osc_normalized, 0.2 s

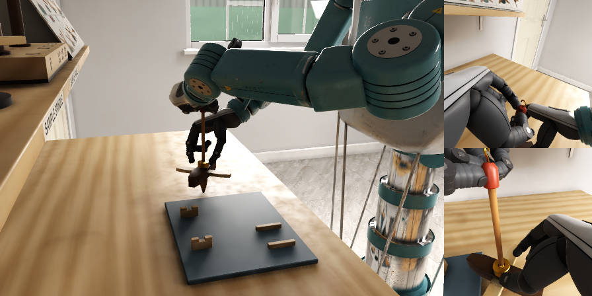R 467 -107 77, 30 59 -75, 89 -46 0, 19, tips 15 22 125, 15 69 126, 6 44 75. L 464 -93 191, -48 -61 -63, -80 61 1, 2, tips 18 -34 106, 19 -58 108, 7 -45 63. Base. Camera 582 716 388, -18 -93 -33, -98 19 1

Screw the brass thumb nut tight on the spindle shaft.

[0.008, 0.023, 0.002, 0.000, 0.000, 0.000, 0.60, 0.000, 0.000, 0.000, -0.005, 0.016, 0.000, 0.000, 0.000, 0.000, 0.000, 0.000, 0.000, 0.000, 0.000, 0.000, 1.00, 0.000, 0.000, 0.000, 0.000, 0.000, 0.000, 0.000, 0.000, 0.000, 0.000, 0.000, 0.000]
